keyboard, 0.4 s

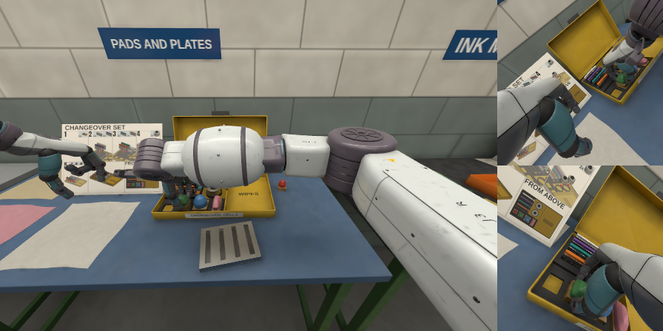R -244 400 474, 0 100 2, -2 -2 100, 34, tips 21 29 153, 30 83 154, 6 84 154. L -469 277 395, 0 100 1, -35 1 -94, 39, tips 21 -17 153, 21 -99 155, 8 -54 93. Base. Camera 1303, 0 48 88, 100 0 0

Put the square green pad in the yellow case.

R> f4 x15
